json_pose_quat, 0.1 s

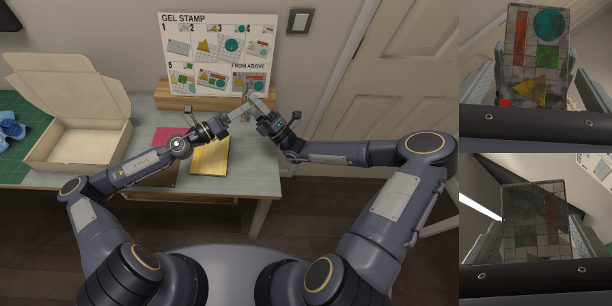R 556 -35 250, 43 72 54, 63 19 -76, 75. L 532 -14 236, 52 -82 24, -63 -18 76, 94. Base. Camera 46 3 681, 58 3 -81, 5 -100 0
{"right": {"position": [0.556, -0.035, 0.250], "rotation": [0.770, -0.480, 0.021, -0.419], "gripper": 0.075}, "left": {"position": [0.532, -0.014, 0.236], "rotation": [0.639, 0.617, -0.034, 0.458], "gripper": 0.094}, "base": [0.000, 0.000, 0.000]}

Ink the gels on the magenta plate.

{"right": {"rotation": [0.770, -0.480, 0.020, -0.419], "gripper": 0.066}, "left": {"position": [0.530, 0.007, 0.241]}}
